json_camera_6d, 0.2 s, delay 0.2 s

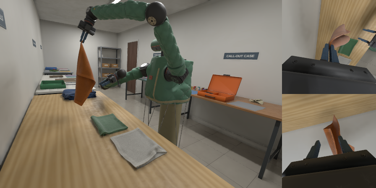R -338 -83 1137, -77 51 -39, 55 22 -80, 59. L -424 -383 948, -36 93 2, 76 28 59, 5. Base. Camera 1264, 6 -97 -24
{"right": {"position": [-0.338, -0.083, 1.137], "rotation": [0.318, 0.833, 0.453, 0.553, 0.225, -0.802], "gripper": 0.059}, "left": {"position": [-0.424, -0.383, 0.948], "rotation": [-0.547, -0.226, 0.806, 0.755, 0.283, 0.591], "gripper": 0.005}, "base": [0.000, 0.000, 0.000]}

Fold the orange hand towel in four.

{"right": {"position": [-0.338, -0.083, 1.137], "rotation": [0.318, 0.833, 0.452, 0.553, 0.225, -0.802], "gripper": 0.059}, "left": {"position": [-0.424, -0.383, 0.948], "rotation": [-0.548, -0.226, 0.806, 0.754, 0.283, 0.592], "gripper": 0.000}, "base": [0.000, 0.000, 0.000]}
